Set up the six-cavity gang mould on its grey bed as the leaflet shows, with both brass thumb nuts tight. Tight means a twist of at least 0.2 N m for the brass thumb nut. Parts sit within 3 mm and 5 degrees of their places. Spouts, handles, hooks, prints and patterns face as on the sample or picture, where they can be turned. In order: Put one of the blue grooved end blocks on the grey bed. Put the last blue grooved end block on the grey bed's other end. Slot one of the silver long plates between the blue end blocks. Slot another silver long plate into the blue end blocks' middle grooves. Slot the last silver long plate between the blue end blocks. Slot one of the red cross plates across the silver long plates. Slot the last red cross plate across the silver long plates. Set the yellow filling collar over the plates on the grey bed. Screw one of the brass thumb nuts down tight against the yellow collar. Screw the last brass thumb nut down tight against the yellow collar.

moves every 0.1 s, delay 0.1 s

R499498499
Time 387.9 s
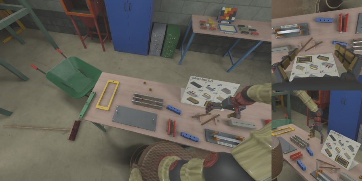C559 R641684313500600500404500529132e583543261

B499504500
B497515500
B494529500
R493497500 B492540500
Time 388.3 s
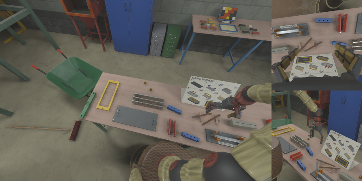C559 R639684313499600500404499530132e579543261

B491545501
B492543501
B493535501
B496522500
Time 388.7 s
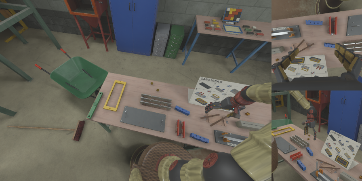C559 R642683313500600500404500529132e587543260

hold
hold
hold
hold
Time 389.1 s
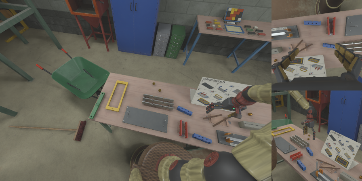C559 R641684313499600500404499530132e583543261

hold
hold
hold
hold
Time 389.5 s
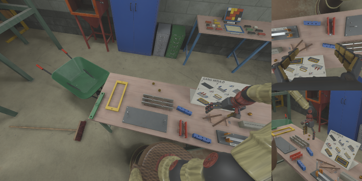C559 R641683313500600500404500530132e584543261

hold
R499500494500502500460
R497502488500507500460
R496504481500519500460
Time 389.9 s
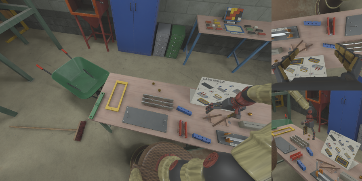C559 R640684311500600500406500533132e583543260

R496506478500531500500
R497507476500538500500
R497507476500540500500
R497506476500540500500
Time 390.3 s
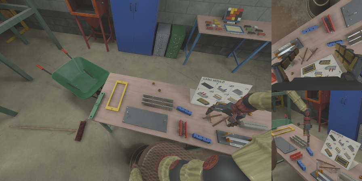C559 R640688302499600500434499575130e583542256

R497506476499540499460
R497507476499540500460
R497507476500541500460
R497506476500541500460
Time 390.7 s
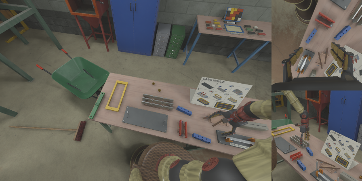C559 R639691292499600500487500599098e584542253

R497506477500539499460
R496507478499531500467
R496508480499521500500
R498508487500511500500
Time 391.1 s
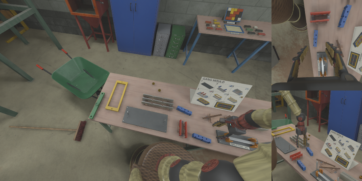C559 R638695283500600500532500595061e584542250

R498508494
hold
hold
hold
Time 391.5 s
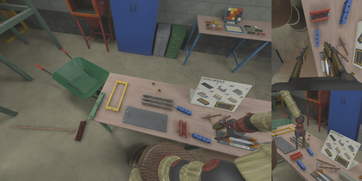C559 R638697282500600500535500594056e585543250

hold
hold
R499499499
R498499499
R498498498
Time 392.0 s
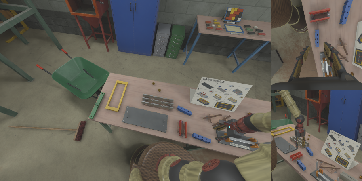C559 R638697282500600500535500594056e585543250

hold
hold
hold
hold
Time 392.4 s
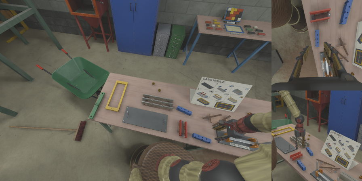C559 R638697282500600500535500594056e585543250

R499502500e502504502
R498507500e501509502
R498514499e501516502
R498520499e502521502
R499525499e505524504
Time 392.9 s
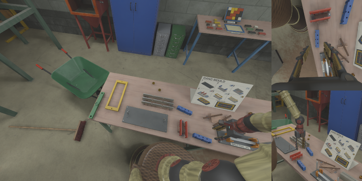C559 R638698282500600500535500594056e586544251

R499523499e504523504
R499519499e501520502
R499517499e500520501
R498517499e500520501
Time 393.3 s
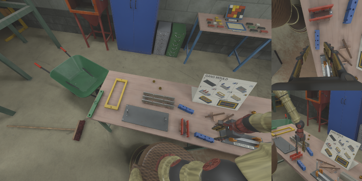C559 R638699282500600500535500594056e586545251

R498517499e500520501
R499518500e501520502
R499518500e501520502
R499517499e501520502
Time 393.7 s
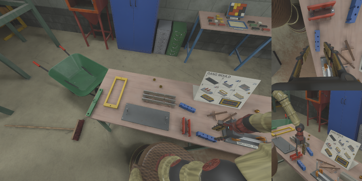C559 R638699282500600500535500594056e587545251

R498516499e500519501
R498516499e500519501
R499517499e501520502
R499517499e501520502
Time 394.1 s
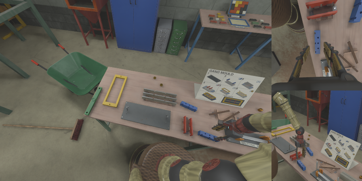C559 R638699282500600500535500594056e586545251

R499518499e502520502
R499516500e501519502
R499514500e499518501
R499509499e496515499
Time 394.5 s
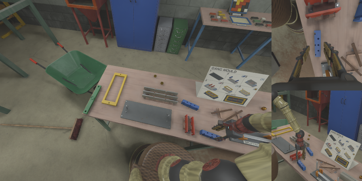C559 R638699282500600500535500594056e586545251

R498504499
hold
hold
hold
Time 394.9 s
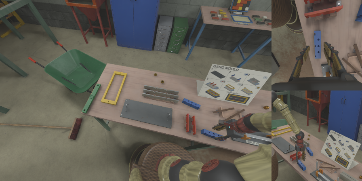C559 R638697282500600500535500594056e585543250

hold
R501503499500501500500
R503509500500502500500
R504516500
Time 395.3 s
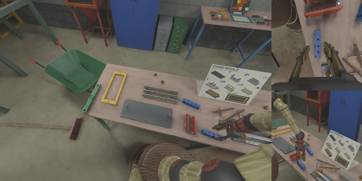C559 R638698282500600500536500593056e587544251

R503521501500501499500
R501523500500501499500
R498522499500501500467
R498516499500500500500
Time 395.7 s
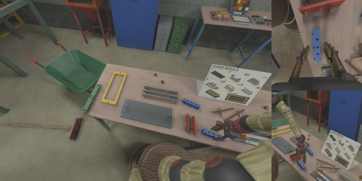C559 R640708282500600500537500593056e594550255

R498510499
R499503500
hold
hold
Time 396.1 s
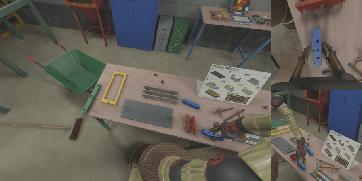C559 R639712282500600500537500593038e595551256

R499499499500500500484
hold
hold
hold
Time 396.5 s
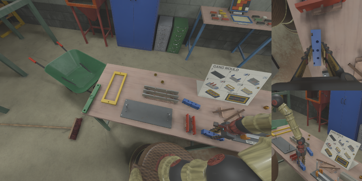C559 R639712282500600500537500593030e596551256

hold
hold
hold
hold
R499492500
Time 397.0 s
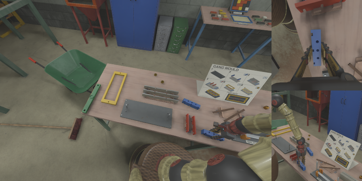C559 R639712282500600500537500593030e595551256

R499482500
R498466500
R494453501
R484448504
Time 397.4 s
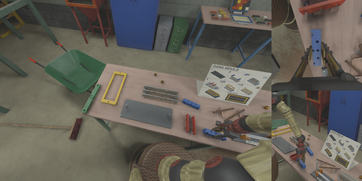C559 R638701282500600500537500593030e587545252

R475451507500499500500
R462462511500496500500
R453474515500492500500
R446486517500487501500
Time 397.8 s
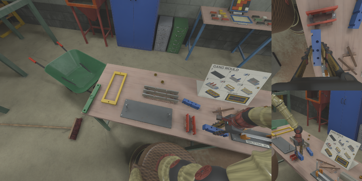C559 R625685287501600500532500595030e570536246

R444494518500482501500
R443498518500480501500
R443499518500480501500
R442498517501480502500
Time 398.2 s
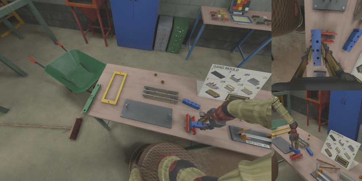C559 R602684294502600499506501600030e559534243

R443498517501479502500
R443498517501479502500
R443499518500479501500
R443499518500480502500
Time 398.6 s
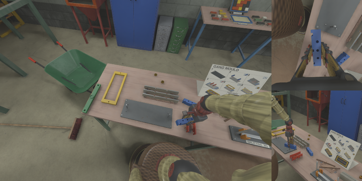C559 R579684302502600499477501597030e553533242

R444499518501480502500
R444498517501479502500
R443498517501479502500
R443498518500480502500
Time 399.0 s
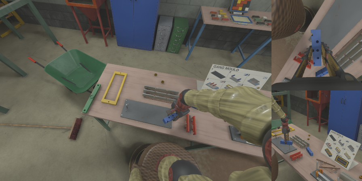C559 R556684309502600500450501587030e549534243

R444499518500480502500
R444499518500479502500
R444498517500479502500
R444498517500480502500
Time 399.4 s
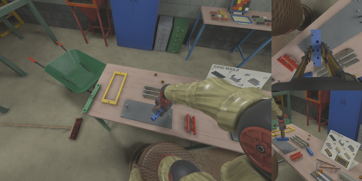C559 R533684316501600499427502569030e544535250

R444498517501480502500
R444498517501479501500
R444498517500479501500
R443498518500480501500
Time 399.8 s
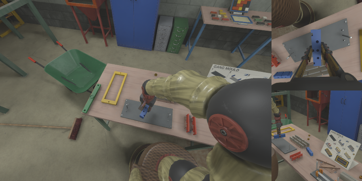C559 R510684324502600500411502545030e536537258

R444498518500482502500
R447498517500486502500
R451498515500490501500
R460499512501494501500
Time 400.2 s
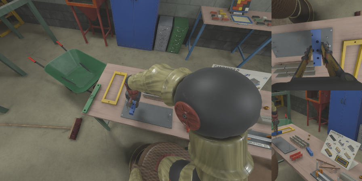C559 R489684330501600499403502526030e526541266

R469500509501496501500
R483503504
R493505502
R499504500
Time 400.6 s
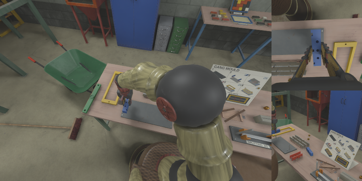C559 R480686333501600500403501523030e522544269

hold
R500498499
hold
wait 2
R501497498
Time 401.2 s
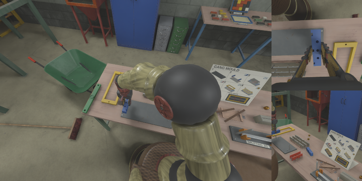C559 R480686333501600500403501523030e521544270

R502496498
hold
hold
hold
hold
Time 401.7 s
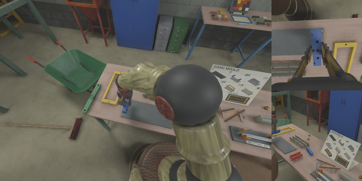C559 R480686333501600500403501523030e521544270

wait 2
R501503504500500501500
R501507508
R501507506
R501503502
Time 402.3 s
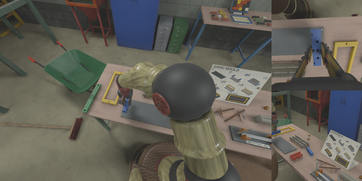C559 R480689336500600499403500523030e520546273

R501501499
R501501498
R500502498
R500503499
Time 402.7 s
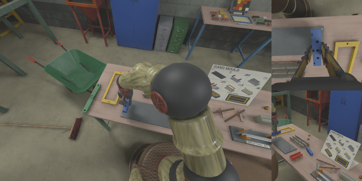C559 R480691336500600500403500523030e520546274

hold
R501499499
hold
hold
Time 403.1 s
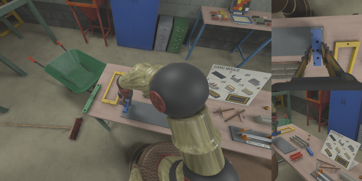C559 R480692336500600500403500523030e520547274

hold
R501500499
R501503499
R501506498
R500506498
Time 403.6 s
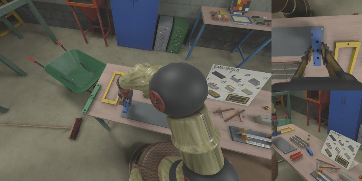C559 R480693336500600500403500523030e519548275

R500505498
R501503499
R501500499
hold
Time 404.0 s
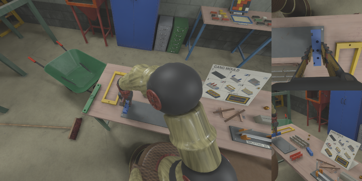C559 R480696336500600499403500523030e518549276

hold
hold
R501500498
R501503499
R501508499
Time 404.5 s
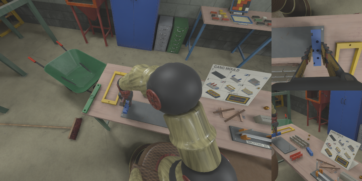C559 R480697336500600500403500523030e518549277

R500510499
R500513498
R501513498
R501513498
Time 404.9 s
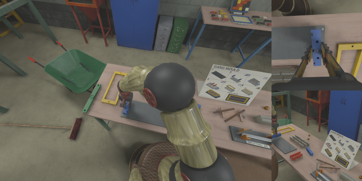C559 R480702336500600499403500523030e516552280

R501510499
R501508499
R501506499
R500505499
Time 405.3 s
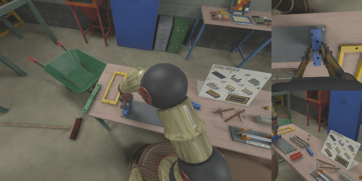C559 R480708335500600499403500523030e515555282

R500502499
hold
R501501498
hold
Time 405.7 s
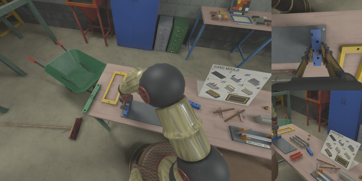C559 R480709336500600500403500523030e514555283

hold
R501502498500501500513
hold
hold
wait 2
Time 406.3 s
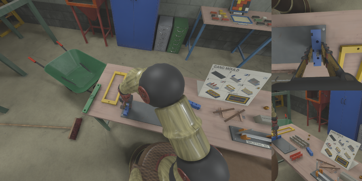C559 R480709336500600499403500523035e514556283

hold
R501493498
R501487499
R501475500
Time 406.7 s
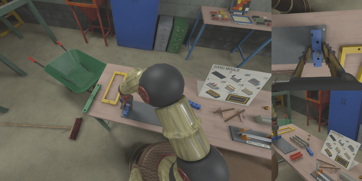C559 R480708335500600499403500524043e515555282

R501462499
R502455499
R505457499
R513467500500499500513
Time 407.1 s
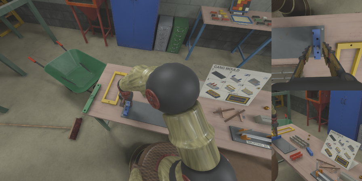C559 R481694336500600500403500523043e520547274

R524479501499498500500
R537490501499495500500
R549495502500492500500
R556498502500488499500
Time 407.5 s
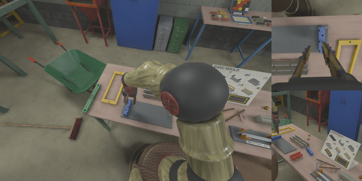C559 R492686337499600499402499518043e528543270

R558498502500484499500
R558499502500482499500
R558499502501481499500
R558499502501481499500
